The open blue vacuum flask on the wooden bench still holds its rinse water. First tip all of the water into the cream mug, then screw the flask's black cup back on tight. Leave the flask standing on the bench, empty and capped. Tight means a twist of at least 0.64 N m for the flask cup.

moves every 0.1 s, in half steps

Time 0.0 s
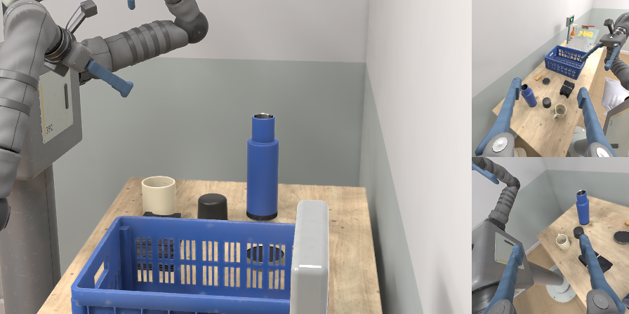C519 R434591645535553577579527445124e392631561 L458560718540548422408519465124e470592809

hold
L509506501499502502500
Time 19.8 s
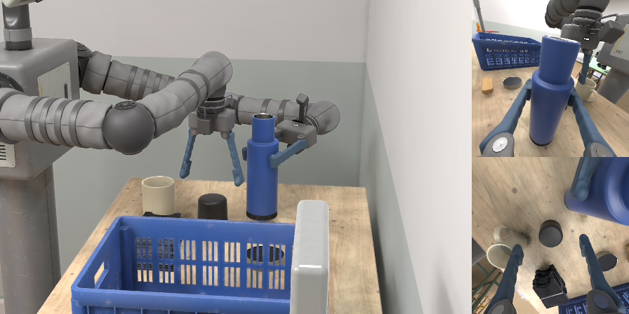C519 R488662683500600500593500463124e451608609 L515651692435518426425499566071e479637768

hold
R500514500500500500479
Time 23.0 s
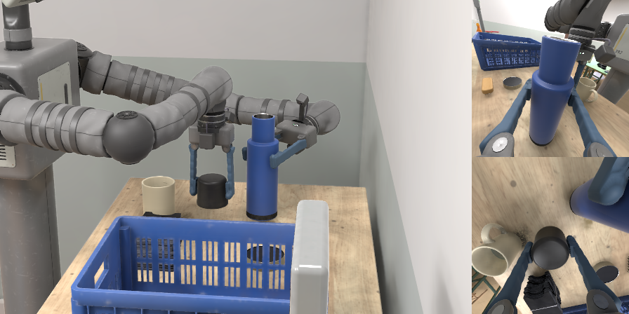C519 R489668683501600500597499477071e451612608 L515651692435518426425500566071e479637768

R506382502500456500500
R508380503500454500500
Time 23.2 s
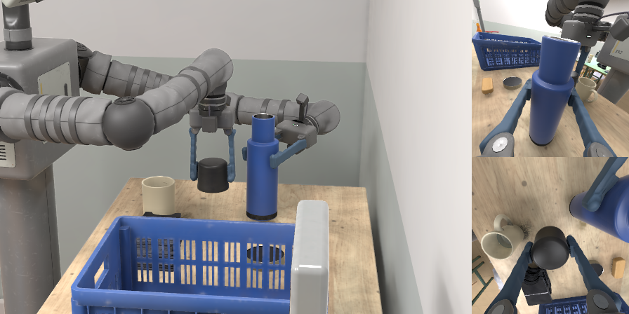C519 R489658683501600500599500489071e451606609 L515651692435518426425500566071e479637768

R509378504499454502500
R513378506499454502500
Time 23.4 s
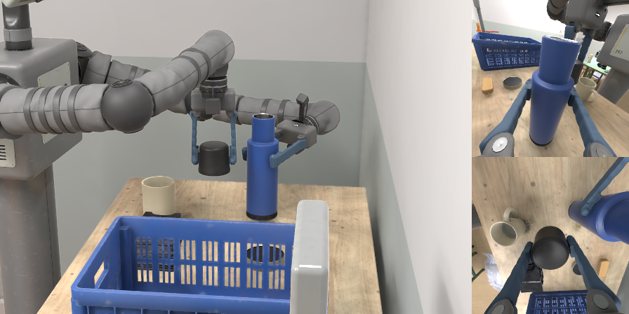C519 R490648684500600500600500503071e451597610 L515651692435518426425500566071e479637768

R515380506500456500500
R520380506500456500500e488414531
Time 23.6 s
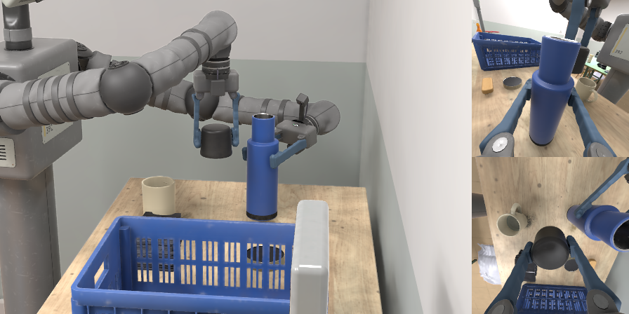C519 R491637684500600500599500516071e450589613 L515651692435518426425500566071e479637768

R523382509500456500500
R529384510500454500500
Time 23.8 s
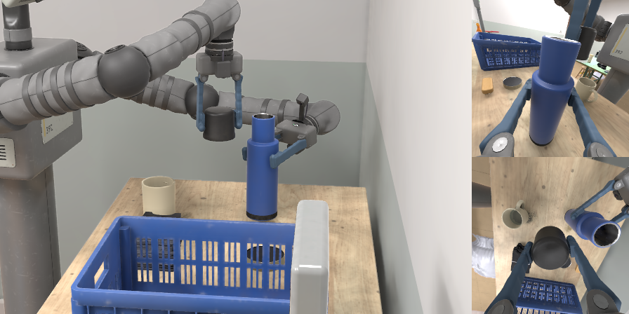C519 R493627685500600500596500529071e449582616 L515651692435518426425499566071e479637768

R537386513500454500500
R546390517500454500500
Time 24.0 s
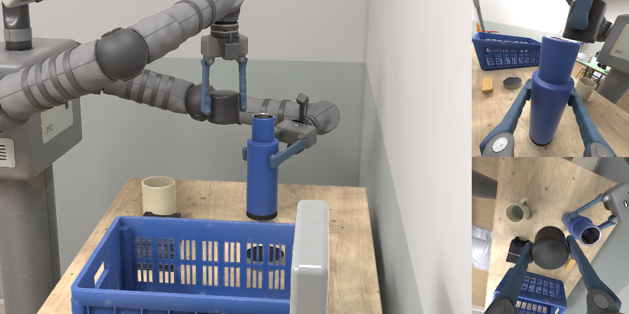C519 R496617686499600500591500542071e448574620 L515651692435518426425500566071e479637768

R559400524500454500500
R573414528499454497500
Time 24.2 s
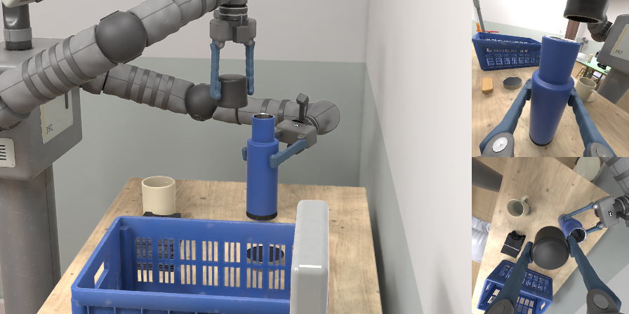C519 R501609688499600500584501554071e447568628 L515651692435518426425500566071e479637768

R585452532499454497500
R591492533499456497500
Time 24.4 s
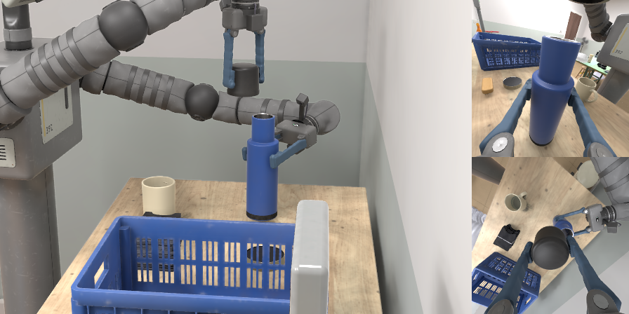C519 R507605690499600500578501562071e446564638 L515651692435518426425500566071e479637768

R578536527499458497500
R557560520499464497500
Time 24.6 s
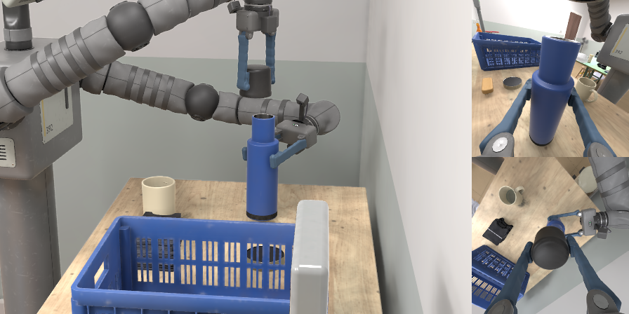C519 R515608694499600500568500573071e448566649 L515651692435517426425500566071e479637768

R532566510499472497500
R517554504501482498500
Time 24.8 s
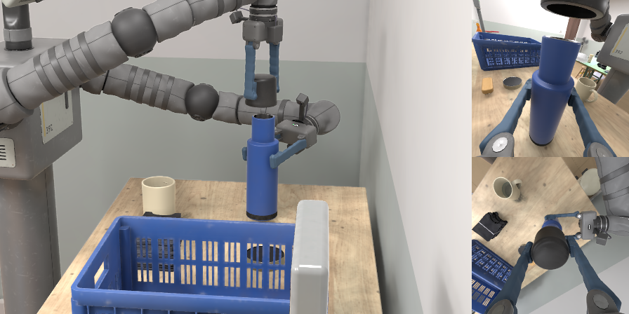C519 R518613694500600500562500579071e450569651 L515651692435518426425499566071e479637768

R506534502500490500500
hold
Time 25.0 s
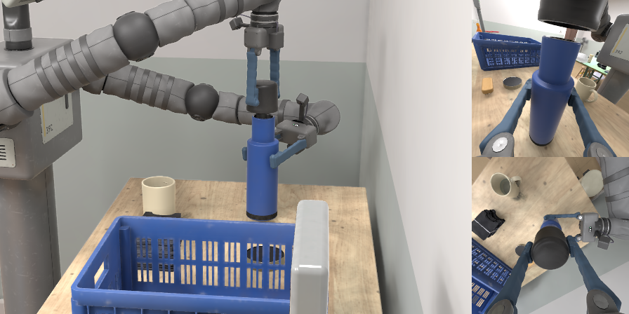C519 R518616694500600500560500580071e451571649 L515651692435518426425499566071e479637768

hold
hold
